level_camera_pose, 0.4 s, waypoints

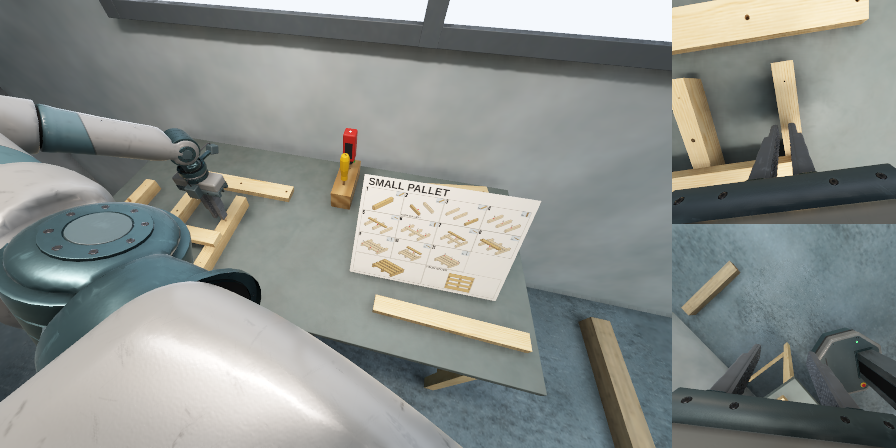R 656 452 -105, 0 100 0, -88 0 -48, 76. L -374 654 519, 0 100 0, 97 0 -24, 16. Base. Head 37 54. Camera 730, 0 81 59, 100 0 0
R664613224500600500412500452076 L406664380500600500597500476016 B500500500 E500500

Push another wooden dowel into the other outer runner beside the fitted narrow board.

R664613224500600501412500452076 L406668379500600500597500476016 B501500500
